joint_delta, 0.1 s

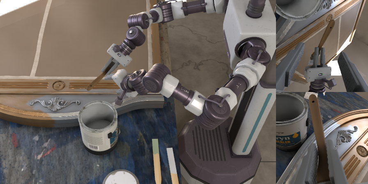R joints 69 11 -57 82 -48 -38 -125, 700 108 241, 65 54 -54, 76 -52 39, 18. L joints 98 56 -75 87 -64 14 4, 648 259 342, 50 -54 -68, 61 -33 72, 66. Torso joints 690. Camera 571 1236 1462, -2 -64 -77, -100 1 2

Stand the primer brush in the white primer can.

R518519481524503530437482 L485453490443503499518500
